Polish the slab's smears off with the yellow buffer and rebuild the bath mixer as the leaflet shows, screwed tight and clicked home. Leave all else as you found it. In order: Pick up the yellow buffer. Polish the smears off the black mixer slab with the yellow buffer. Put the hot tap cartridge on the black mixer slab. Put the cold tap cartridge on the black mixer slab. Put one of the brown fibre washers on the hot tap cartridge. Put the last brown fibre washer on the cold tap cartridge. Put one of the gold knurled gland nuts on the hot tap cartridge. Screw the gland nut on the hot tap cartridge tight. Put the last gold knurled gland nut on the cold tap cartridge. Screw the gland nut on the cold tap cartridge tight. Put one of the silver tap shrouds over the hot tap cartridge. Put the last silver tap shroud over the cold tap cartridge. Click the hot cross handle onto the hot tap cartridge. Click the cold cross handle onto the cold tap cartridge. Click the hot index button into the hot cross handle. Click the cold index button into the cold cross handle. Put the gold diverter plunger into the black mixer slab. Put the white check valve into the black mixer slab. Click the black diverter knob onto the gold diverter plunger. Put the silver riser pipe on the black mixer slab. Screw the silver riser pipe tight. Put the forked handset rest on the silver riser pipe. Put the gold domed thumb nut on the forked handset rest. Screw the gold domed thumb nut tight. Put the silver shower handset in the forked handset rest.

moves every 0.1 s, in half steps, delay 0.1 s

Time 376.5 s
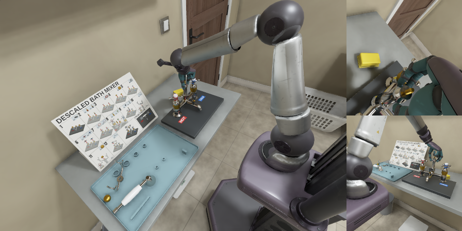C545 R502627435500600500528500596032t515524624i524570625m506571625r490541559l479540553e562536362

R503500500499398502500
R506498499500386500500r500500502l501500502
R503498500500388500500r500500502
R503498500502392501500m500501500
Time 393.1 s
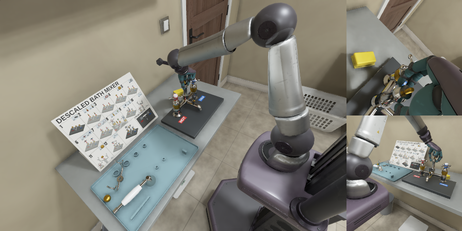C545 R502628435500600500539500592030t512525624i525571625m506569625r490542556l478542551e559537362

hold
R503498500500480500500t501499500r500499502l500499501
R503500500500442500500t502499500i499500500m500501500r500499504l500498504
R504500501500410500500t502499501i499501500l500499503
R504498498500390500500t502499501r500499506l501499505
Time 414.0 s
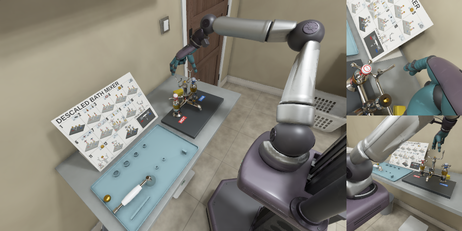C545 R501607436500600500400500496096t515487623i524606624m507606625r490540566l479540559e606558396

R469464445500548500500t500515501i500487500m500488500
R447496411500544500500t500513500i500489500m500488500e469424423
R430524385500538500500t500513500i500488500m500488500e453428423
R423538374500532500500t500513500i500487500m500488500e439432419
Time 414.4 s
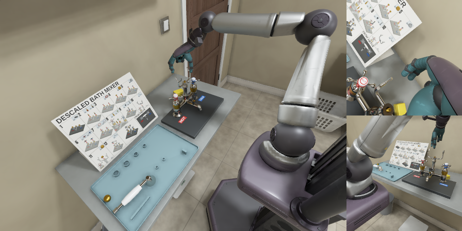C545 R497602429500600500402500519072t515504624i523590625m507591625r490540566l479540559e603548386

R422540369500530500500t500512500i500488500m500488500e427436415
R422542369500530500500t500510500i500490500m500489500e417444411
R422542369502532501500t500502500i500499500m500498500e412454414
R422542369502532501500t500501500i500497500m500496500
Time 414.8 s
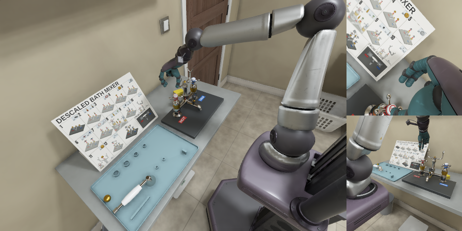C545 R483609407501600500407501537042t515518624i523575625m506576625r490540566l479540559e591537372

R422540369502532501500t500499500i500499500m500499500
R422538369499530502500t500504499i500496499m500496499r500501499l500500499
R422538369499530502500t500501500i500499500m500499500r500501500l500499500e407504466
R422540369499530502500t500505500i500498500m500497500r500500499l500500499e403514481
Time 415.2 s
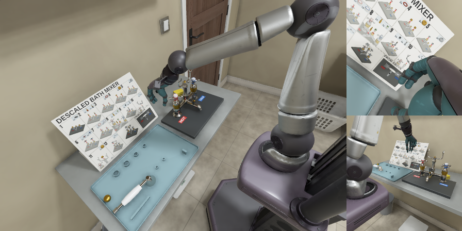C545 R470617386501600500415501553038t515520624i523572625m506573625r490540566l479540559e576532360

R419542369502522501500t500501500i500501500m499500500r500500501l500500501e397522489
R419540369502514501500t500506499i500498499m500497499r500500499l500500499e395530489
R421542367502508501500t500499500i500501500m500501500r500500501l500500501e394536486
R423542367499506502500e392542479
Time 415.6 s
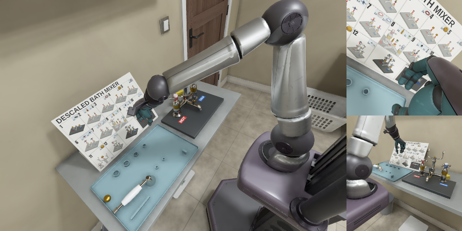C545 R456624364501600500424500564033t515523624i523571625m506571625r490540565l479539559e559535358

R422542369499506502500e390548473
R424542370e390554463
R422542372500504500500e392562454
R422542372502504501500e395568443
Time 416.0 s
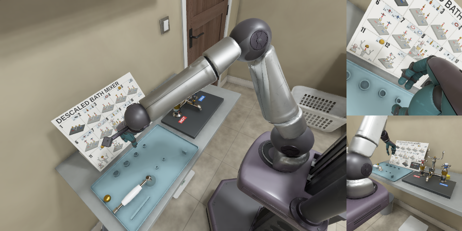C545 R442631341500600500426501567035t515522624i523572625m506572625r490540566l478539560e541543353

R422542372e397574433
R424542370499504502500e405580424
R426542374499506502500e411588416
R431544380e421594413
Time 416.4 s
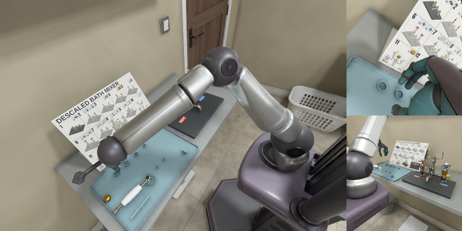C545 R429639320501600500427500569035t515522624i523572625m506572625r490540566l478539560e523555343

R450550411
R470554447
R490538480
R498520493
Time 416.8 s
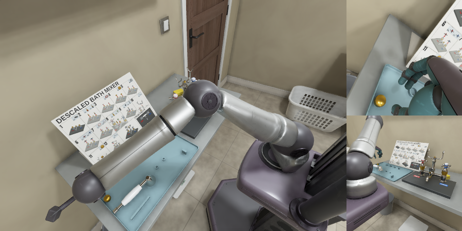C545 R419647303501600500429500570035t515522624i523572625m506572625r490540566l478539560e512569331

R501504498
R503500500500500500500
hold
hold
R503524502
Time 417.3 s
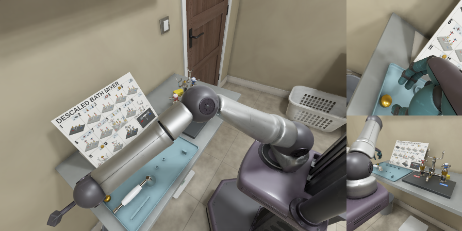C545 R418650302500600500429500570035t515522624i523572625m506572625r490540566l478539560e511570330

R503550502
R505572504
R504574501
R504560501
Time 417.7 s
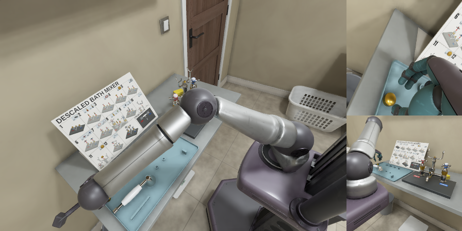C545 R418657302500600500429500570035t515522624i523572625m506572625r490540566l478539560e510573329

R504542501
R503522500
hold
hold
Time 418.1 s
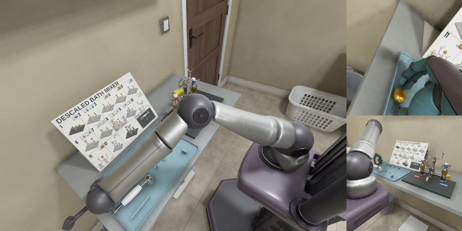C545 R418666302500600500429500570035t515522624i523572625m506572625r490540566l478539560e508576328

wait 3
R503496502
R505496504
hold
hold
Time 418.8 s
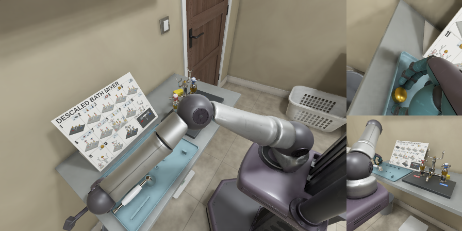C545 R418666303500600500429500570035t515522624i523572625m506572625r490540566l478539560e508576328

hold
R501498498
Rt500504500i500496500m500496500
hold
Rt500504500i500496500m500495500
Rt500503500i500496500m500495500
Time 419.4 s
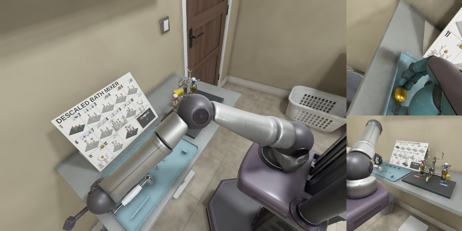C545 R418666303500600500429500570029t515525624i523569625m506569625r490540566l478539560e508576328

Rt500503500i500496500m500495500
Rt500503500i500496500m500495500
Rt500503500i500496500m500495500
Rt500499500i500501500m500499500
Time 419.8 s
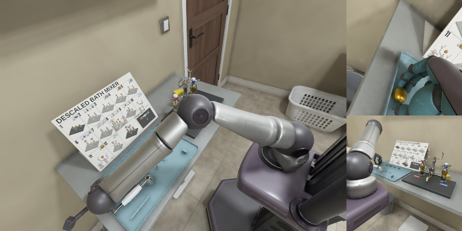C545 R418666303500600500429500570022t515528624i523565625m506563625r490540566l478539560e508576328

Rt500505499i500499500m500499499r500500499l500500499
Rt501512497i499496499m500497498r500500497l501500497
R505496504t501515496i499494498m500494497
R515478519500494500500i499494498r500500497l501501497e509478527
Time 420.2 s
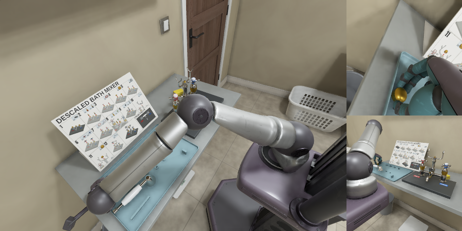C545 R418666302500600500429500570019t515529624i523564625m506563625r490540564l479539558e508576328

R530456543500486500500i499492498m499493498r500500497e528448552
R544430570500476500500r500500497l500500498e551418578
R557414587500468500500r500500497l500500498e573402589
R563404595500464500500r500500497l500500498e589400594
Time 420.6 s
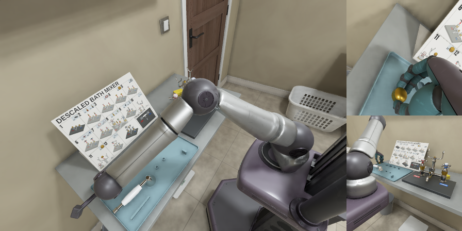C545 R423659310500600500423500564018t515530624i523564625m506562625r490540561l479540555e512569335

R567400600500462500500e600406593
R567400600500462500500r500501498l500501498e609416587
R567400600500462500500e613426583
R565400599500462500500e615438577
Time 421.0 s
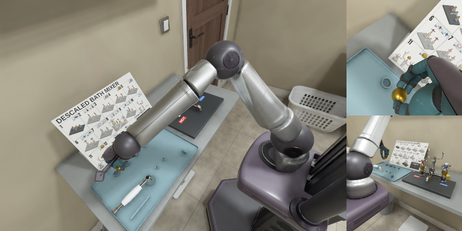C545 R434642327500600500411500545018t515530624i523564625m506562625r490541558l479541553e528552351

R565400599500462500500r499501499l500501499e618450574
R566400601500462500500e617462571
R567402603500462500500e616476572
R567406606500460500500r500501499l500500499e613492580
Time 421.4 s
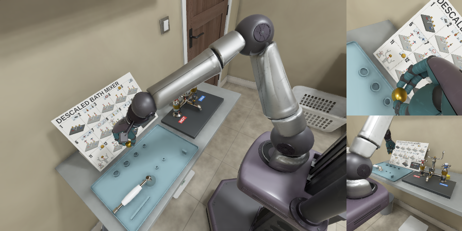C545 R444626344500600500403500525018t515530624i523564625m506562625r490542557l478542552e548542364

R571412608500460500500e608510586
R573420612500458500500e603528595
R575426616500460500500e596542595
R576432620498468499500
